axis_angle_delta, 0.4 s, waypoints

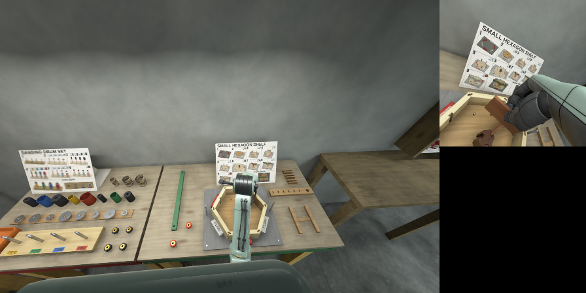R 192 497 210, 1 0 -100, 51 86 0, 1, tips 23 45 149, 32 67 150, 11 65 150, -14 52 67. Base. Head 86 42. Camera 34 84 902, 5 74 -67, 100 -7 0

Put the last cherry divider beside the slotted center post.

position: 0.1 0.0 0.0; rotation: 0.06 1.00 0.02 0.1; gripper: 0.0; thumb: 0.1 3.4 -1.6; index: -0.4 -1.6 -0.7; middle: -0.5 -1.8 -1.1; ring: 0.0 0.0 0.0
base: -7.1 0.0 0.2
head: -0.1 0.0
